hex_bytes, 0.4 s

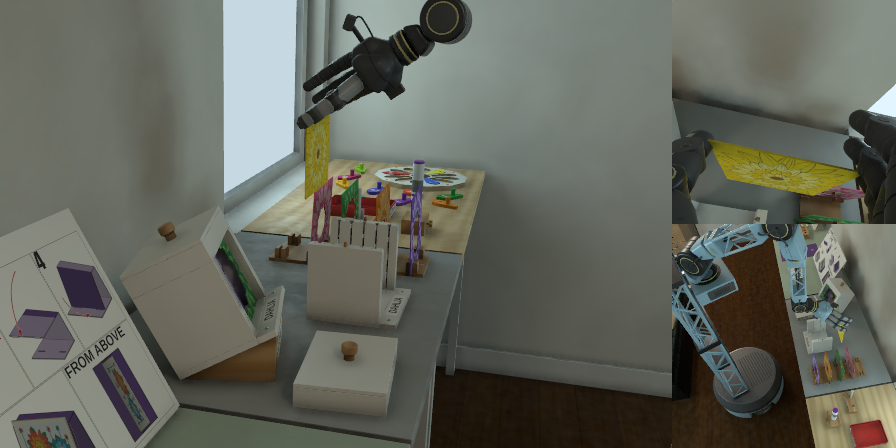R -29 183 1431, -79 58 20, 14 -15 98, 132, tips 0 -83 177, 30 72 180, 0 72 180, -30 89 176. Camera 533, 1 27 96, 100 -4 0

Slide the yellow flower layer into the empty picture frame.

6D74AC6F180C8037F03AD8007E97FA8008008008008008008007EC80E
